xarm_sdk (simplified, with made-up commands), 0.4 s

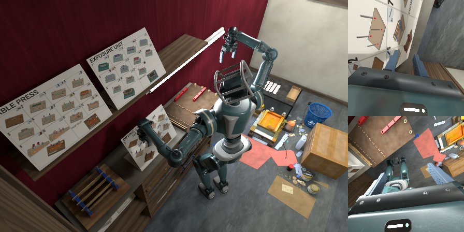R 372 -239 498, 0 0 -100, 0 -100 0, 110. L 218 564 194, 0 1 -100, -95 -31 0, 39. Base. Camera -624 854 1430, 57 -35 -74, -53 -85 -1
right.set_servo_cartesian([372.1, -238.7, 497.8, -179.9, 0.0, -0.1])
right.set_gripper_position(850)
left.set_servo_cartesian([217.8, 563.9, 194.4, 179.9, 0.4, -71.7])
left.set_gripper_position(298)
base.move(0.0, 0.0, 0.0)

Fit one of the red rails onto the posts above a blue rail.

right.set_servo_cartesian([372.1, -238.1, 497.9, -180.0, 0.0, -0.1])
left.set_servo_cartesian([217.8, 564.3, 194.1, 179.9, 0.3, -71.7])
base.move(17.5, -49.2, -0.1)
